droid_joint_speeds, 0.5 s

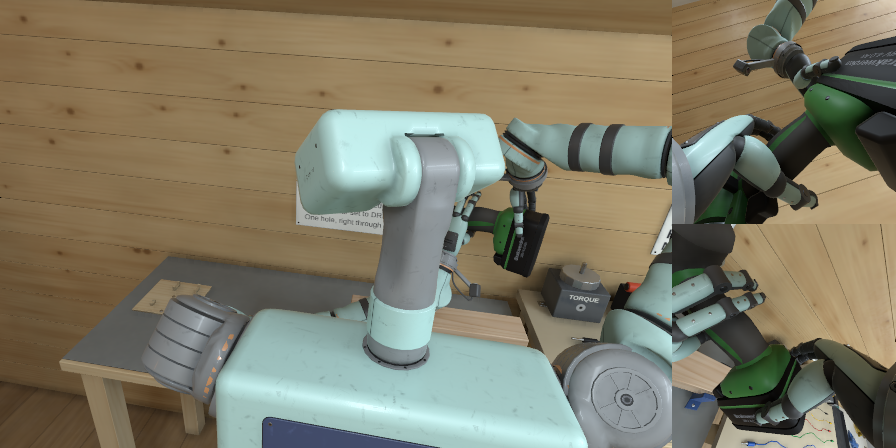R joints 145 68 -118 109 -117 98 -133, 478 -240 437, -6 -20 -98, 93 -37 2, 76, tips 12 1 105, 17 95 101, 3 83 106. L joints 56 0 -47 81 -89 -52 138, 535 -157 427, 84 -49 22, 16 -17 -97, 75, tips 13 7 104, 18 -81 105, 3 -81 105. Torso joints 285. Base. Camera -323 19 776, 89 12 -43, 16 -99 5

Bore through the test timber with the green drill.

[0.00, 0.00, 0.00, 0.00, 0.00, 0.00, 0.00, 0.24, 0.000, 0.000, 0.000, 0.000, 0.000, 0.000, 0.000, 0.000, 0.000, 0.00, 0.00, 0.00, 0.00, 0.00, 0.00, 0.00, 0.00, 0.002, -0.003, 0.001, 0.001, -0.009, -0.003, 0.000, -0.002, 0.001, 0.000, 0.000, 0.000, 0.000]
